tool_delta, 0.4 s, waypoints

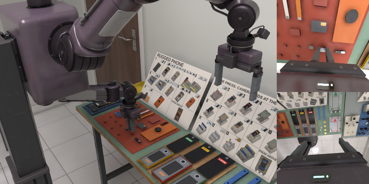R 254 386 722, 0 100 0, 57 0 -82, 110. L -79 799 1139, 0 100 0, 58 -1 -82, 19. Base. Camera 838, -3 47 88, 100 6 0

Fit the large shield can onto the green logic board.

R500500500500500500500 L538364490500500500491 B500500500
